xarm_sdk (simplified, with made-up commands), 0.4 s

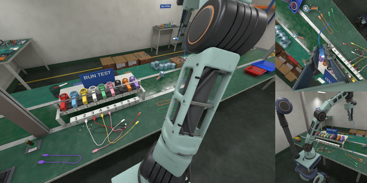R 431 -349 579, 19 -16 -97, -84 48 -24, 15. Base. Camera -4 99 717, 67 -32 -67, -43 -90 0
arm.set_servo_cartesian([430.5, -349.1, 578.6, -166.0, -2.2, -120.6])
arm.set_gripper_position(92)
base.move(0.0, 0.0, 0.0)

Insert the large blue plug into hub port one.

arm.set_servo_cartesian([433.0, -339.2, 575.1, -166.0, -2.2, -121.3])
arm.set_gripper_position(44)
